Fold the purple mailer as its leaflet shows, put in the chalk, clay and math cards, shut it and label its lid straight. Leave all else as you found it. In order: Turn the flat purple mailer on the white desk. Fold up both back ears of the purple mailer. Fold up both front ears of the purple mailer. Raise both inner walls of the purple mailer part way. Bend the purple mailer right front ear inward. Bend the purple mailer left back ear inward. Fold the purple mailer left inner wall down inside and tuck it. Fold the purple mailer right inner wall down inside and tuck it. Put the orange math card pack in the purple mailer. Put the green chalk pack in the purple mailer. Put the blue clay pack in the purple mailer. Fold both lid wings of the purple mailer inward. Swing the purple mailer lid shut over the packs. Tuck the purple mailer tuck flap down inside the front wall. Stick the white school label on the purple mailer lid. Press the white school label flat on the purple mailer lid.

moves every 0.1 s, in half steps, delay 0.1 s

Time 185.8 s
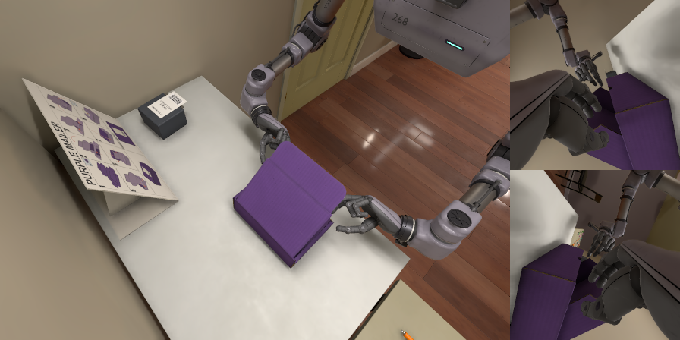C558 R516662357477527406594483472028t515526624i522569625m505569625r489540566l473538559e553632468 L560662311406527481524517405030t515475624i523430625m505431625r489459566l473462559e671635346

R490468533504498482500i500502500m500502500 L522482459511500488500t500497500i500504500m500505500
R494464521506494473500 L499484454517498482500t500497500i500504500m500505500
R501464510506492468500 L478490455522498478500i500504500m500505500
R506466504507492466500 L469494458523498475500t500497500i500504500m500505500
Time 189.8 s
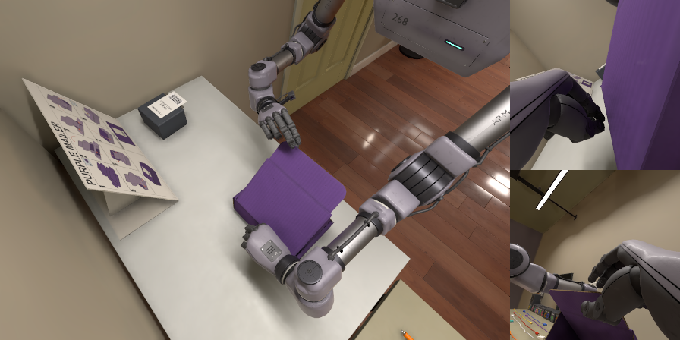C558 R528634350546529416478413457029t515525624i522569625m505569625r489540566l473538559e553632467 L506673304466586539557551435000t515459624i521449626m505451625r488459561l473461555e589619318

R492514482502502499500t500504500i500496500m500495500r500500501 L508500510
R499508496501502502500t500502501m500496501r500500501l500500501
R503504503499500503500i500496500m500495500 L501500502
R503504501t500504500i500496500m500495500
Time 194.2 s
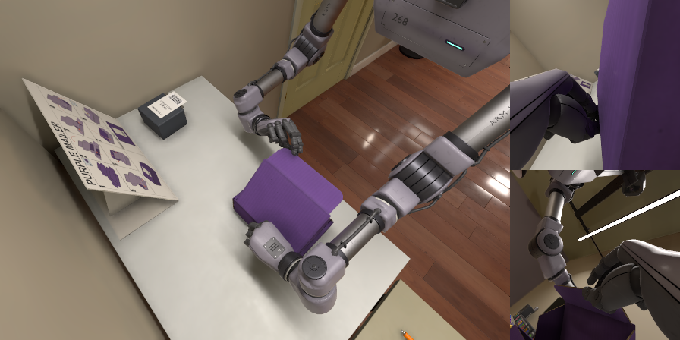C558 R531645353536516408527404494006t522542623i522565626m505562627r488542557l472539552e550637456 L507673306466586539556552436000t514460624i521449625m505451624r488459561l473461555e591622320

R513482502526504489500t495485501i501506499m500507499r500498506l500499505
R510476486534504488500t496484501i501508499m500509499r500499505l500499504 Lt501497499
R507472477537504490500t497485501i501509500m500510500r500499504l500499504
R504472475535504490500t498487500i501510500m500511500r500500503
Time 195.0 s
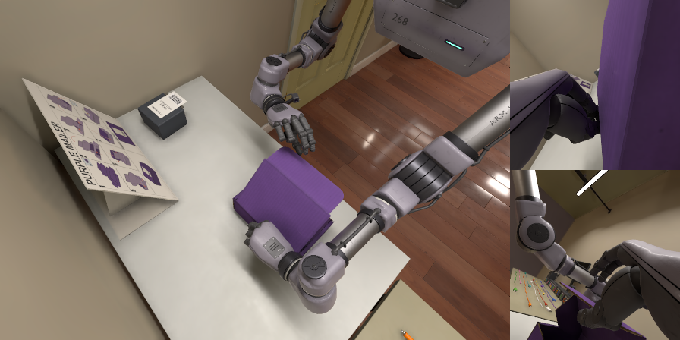C558 R535636348536552423511416447058t515511625i524585625m505583625r489540566l473537559e560635462 L507673306466586539556552436000t515460624i521449625m505451624r488459561l473461555e591622320

R502474474537506490500i501507500m500508500
R499476473536504488500i500503500
R488482470533502485500 Lt501496499i500503499
R476488466531502479500
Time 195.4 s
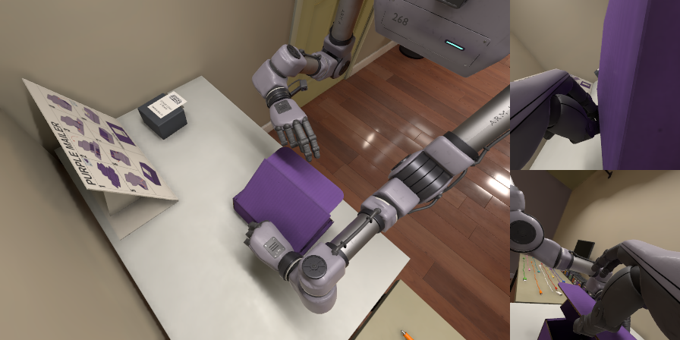C558 R535631343540567438502432427077t515501624i525593625m505593625r489540566l473537559e570640444 L507673306466586539556552436000t515460624i521449625m505451624r488459561l473461555e591622320

R471496470525502481500
R475498477518500483500
R487500487509500490500
hold
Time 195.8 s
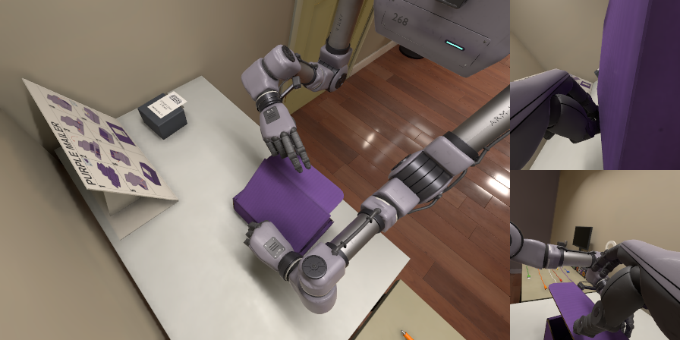C558 R530630337549571449493445417078t515500624i525593625m505593625r489540566l473537559e565641429 L507673306466586539556551435000t515459624i521449625m505451624r488459561l473461555e591622320

Lt500497499i500502499
hold
R498502501
R497510499 L502502499
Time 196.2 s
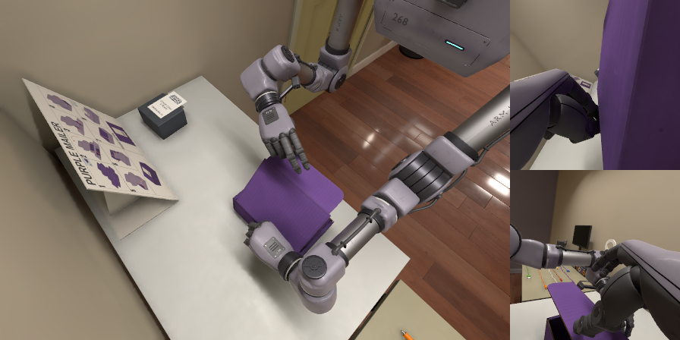C558 R530630337549571449492446416078t515500624i525593625m505593625r489540566l473537559e564641428 L507673306466586539556552436000t515459624i521449625m505451624r488459561l473461555e591622320

R499522496 L503502501500498500500
R502532499502500499500 L503502501i500503499
R506538504505502496500
R506542506505504496500
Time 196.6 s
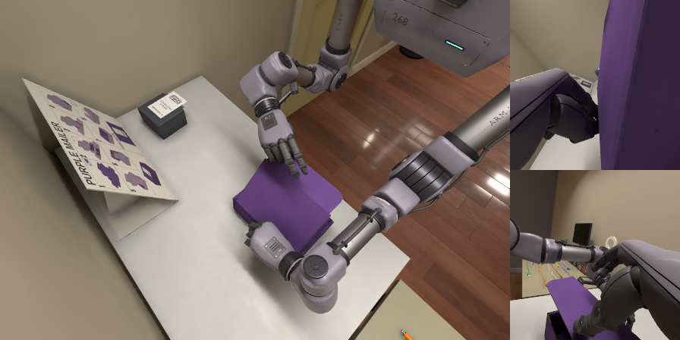C558 R530635337549571450492446416077t516501624i525593625m505593625r489540566l473537559e565641429 L507674306466586539557552436000t515459624i521449625m505451624r488459561l473461555e592623321

R506544506506504498500
R503544503508504497500t499500500
R500544500507504496500
R497542497507504496500
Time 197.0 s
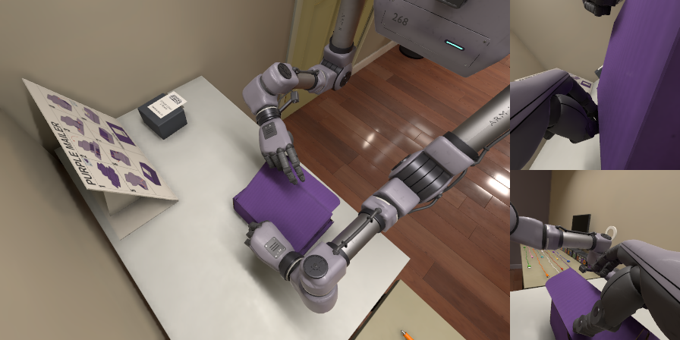C558 R531645338550572452488451414077t516501625i525593625m505593625r489540566l473537559e569641430 L507674306466586539557552436000t515459624i521449625m505451624r488459561l473461555e592623321

R494542494507502496500t498500500
R487538487507502496500t498499500
R484532484507502496500
R488520489505500496500t497501500
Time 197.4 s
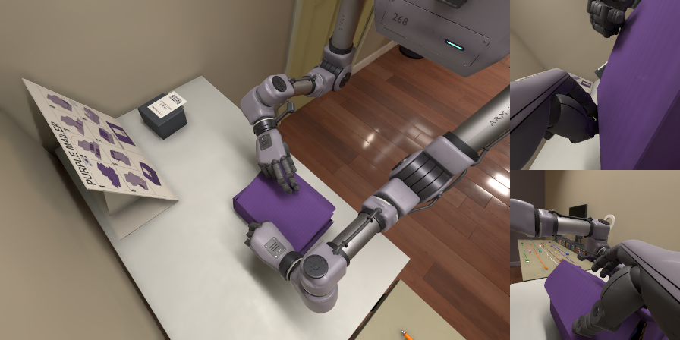C558 R529653336552573455484456411079t517499624i525593625m505593625r489540566l473537559e568641429 L507674306466586539557552436000t515459624i521449625m505451624r488459561l473461555e592623321

Rt496502500
Rt496503500
Rt495504500
R497500499t497503500i500498500m500498500
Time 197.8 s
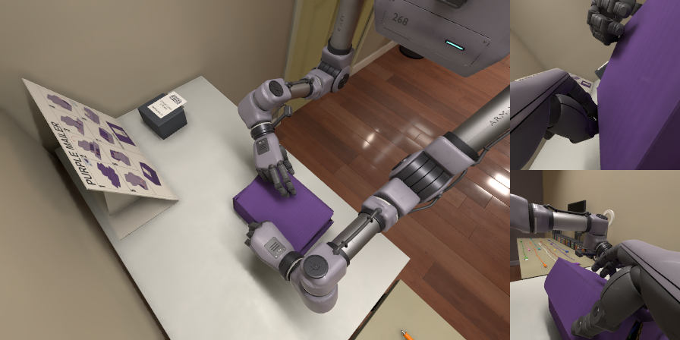C558 R528655335553573456484458411080t517498624i525593625m505593625r489540566l473537559e566641428 L507674306466586539557552436000t515459624i521449625m505451624r488459561l473461555e592623321

R491498492500500500500t498506500i500497500m500497500
R483498487502500499500t498507501
R480500484t498516501i499493501m500494500r500500497l500500498
R480504484498500501500t498523500i499490500m500491499
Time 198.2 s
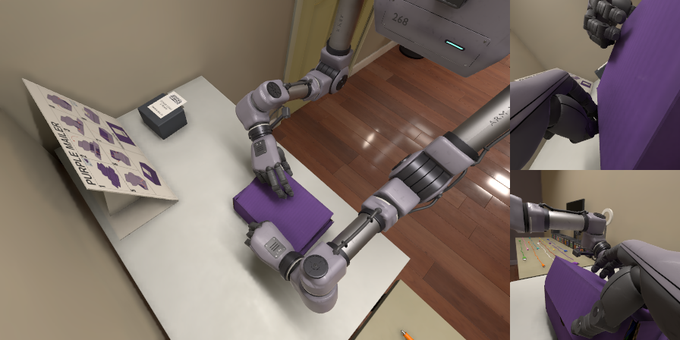C558 R526655333553573457483459410076t518499624i524590625m505590625r489540566l473537559e565641426 L507674306466586539557552436000t515459624i521449625m505451624r488459561l473461555e592623321

Rt498520500i499492500r500500497l500500497
R496500495t498499499i500504499m500504500r500500502l500500502
Rt497494499i501508500
Rt496493499r500499504
